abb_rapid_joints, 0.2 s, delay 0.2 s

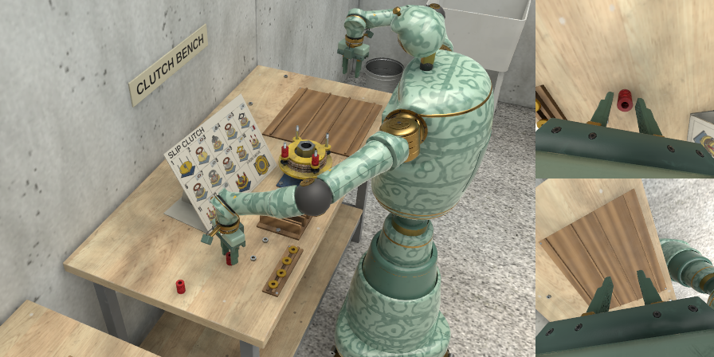R joints 120 80 -113 119 -120 110 -76, 369 -390 216, 0 0 -100, -98 20 0, 43. L joints 84 67 -107 77 112 -74 -89, 447 502 24, 0 0 -100, 87 -50 0, 39. Torso joints 405. Base. Camera -143 1514 1273, 32 -71 -63, -91 -41 -1
T_ROB_R: MoveAbsJ [119.7,80.0,-112.7,118.9,-120.4,109.6,-75.9], vmax, fine, tool0;
T_ROB_R: g_MoveTo 42.8;
T_ROB_L: MoveAbsJ [83.9,67.3,-107.4,77.4,112.5,-74.2,-88.9], vmax, fine, tool0;
T_ROB_L: g_MoveTo 39.1;
Set_torso [404.7];
Set_base [0.0,0.0,0.0];

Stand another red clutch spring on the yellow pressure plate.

T_ROB_L: MoveAbsJ [84.0,67.3,-107.4,77.5,112.5,-74.2,-88.9], vmax, fine, tool0;
T_ROB_L: g_MoveTo 0.1;
